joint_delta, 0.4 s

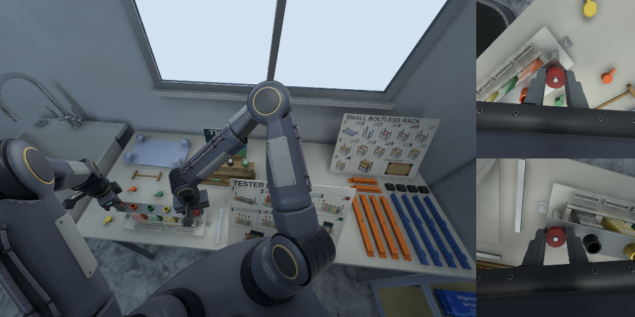R joints -4 54 37 115 -64 53 -81, 345 0 128, 0 0 -100, 21 98 0, 27. L joints -17 47 -35 95 7 41 93, 499 262 129, 0 1 -100, 96 28 0, 25. Torso joints 593. Base. Head -25 52. Camera 40 -31 799, 56 -26 -79, -42 -91 0

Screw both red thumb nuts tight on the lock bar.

R434466413499563443993491 L592466636500355501073490 B500500500 E501500
